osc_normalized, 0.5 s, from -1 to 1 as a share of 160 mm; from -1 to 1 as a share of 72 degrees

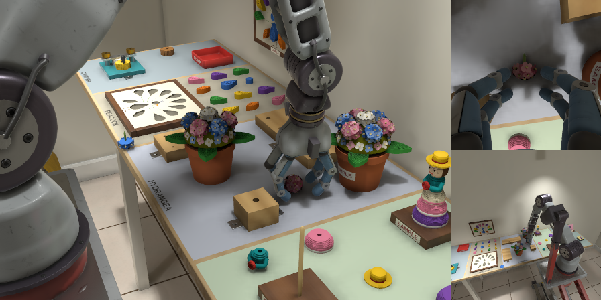R 753 174 26, 1 15 -99, 99 -16 -1, 42, tips 18 -29 146, 18 29 147, -18 29 147, -18 -29 147. Base. Camera 304 -577 585, 33 81 -48, 92 -39 -4

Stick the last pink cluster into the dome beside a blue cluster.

[-0.003, 0.000, -0.039, 0.000, 0.001, 0.006, 0.45, 0.000, 0.026, 0.000, 0.000, -0.035, -0.007, 0.000, -0.024, 0.000, 0.000, 0.024, 0.000, 0.000, 0.000, 0.000]
